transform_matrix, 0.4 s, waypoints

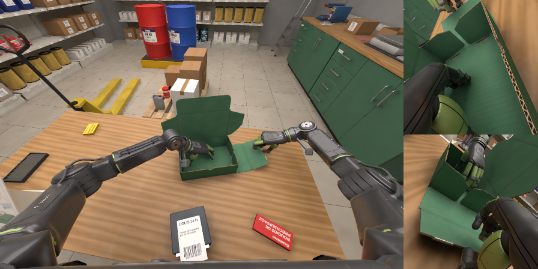R 508 -293 834, 3 38 -92, 7 92 38, 18, tips 17 23 105, 17 70 107, 6 43 74, -10 40 66, -22 39 60. L 468 -7 815, 2 -3 -100, -34 94 -3, 96, tips 15 13 122, 21 -104 125, 4 -105 125, -12 -107 122, -28 -104 102. Base. Head -1 48. Camera 99 -5 1414, 67 -1 -74, -2 -100 0
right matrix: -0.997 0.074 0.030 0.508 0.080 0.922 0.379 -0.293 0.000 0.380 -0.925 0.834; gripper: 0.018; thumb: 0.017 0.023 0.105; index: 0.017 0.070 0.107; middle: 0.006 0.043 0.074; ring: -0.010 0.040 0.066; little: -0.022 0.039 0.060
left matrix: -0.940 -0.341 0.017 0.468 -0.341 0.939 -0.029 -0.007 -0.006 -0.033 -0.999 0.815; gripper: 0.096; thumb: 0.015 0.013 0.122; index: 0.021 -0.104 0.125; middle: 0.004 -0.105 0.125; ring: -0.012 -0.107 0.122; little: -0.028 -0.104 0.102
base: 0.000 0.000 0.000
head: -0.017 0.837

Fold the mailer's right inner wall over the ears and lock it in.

right matrix: -0.997 0.071 0.038 0.508 0.080 0.889 0.451 -0.284 -0.002 0.453 -0.892 0.842; gripper: 0.001; thumb: 0.018 0.030 0.104; middle: 0.006 0.044 0.074; ring: -0.010 0.041 0.066; little: -0.021 0.039 0.060
left matrix: -0.941 -0.338 -0.009 0.463 -0.338 0.941 -0.001 -0.003 0.009 0.002 -1.000 0.799; gripper: 0.087; thumb: 0.015 0.008 0.123; index: 0.021 -0.106 0.125; middle: 0.005 -0.097 0.128
